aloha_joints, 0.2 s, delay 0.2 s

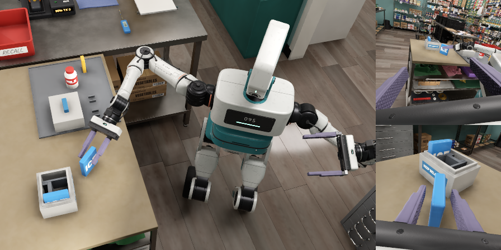R joints 89 122 -89 120 -119 26 32, 429 -611 79, 89 -25 -38, -27 -96 0, 52. L joints 23 64 28 118 -39 77 -6, 332 220 277, 22 -97 -13, -90 -25 35, 128. Torso joints 241. Base. Camera 1237 -182 1471, -61 -4 -79, -19 98 10
[0.395, 1.111, 0.481, 2.060, -0.683, 1.336, -0.099, 1.00, 1.552, 2.138, -1.554, 2.096, -2.085, 0.446, 0.566, 0.40, 0.241, 0.000, 0.000, 0.000]

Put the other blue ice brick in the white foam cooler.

[0.396, 1.112, 0.481, 2.059, -0.682, 1.336, -0.099, 1.00, 1.388, 2.008, -1.207, 1.962, -1.689, 0.853, 0.337, 0.40, 0.241, 0.000, 0.000, 0.000]
